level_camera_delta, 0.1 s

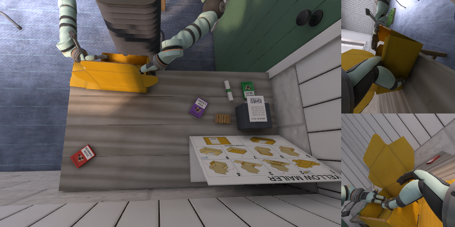R -230 667 345, 100 -1 -2, -2 -14 -99, 65, tips 20 2 105, 18 79 105, 5 80 105. L -52 720 297, -3 88 -48, 100 0 -5, 4, tips 13 -33 103, 18 -49 104, 4 -49 105. Base. Camera 1500, 7 98 20, 100 -7 0

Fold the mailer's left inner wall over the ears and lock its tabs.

R499504500500500499503t493497500i500500500m499500500 L498503501482500501496t504474486i499515494m500510495 B500500500
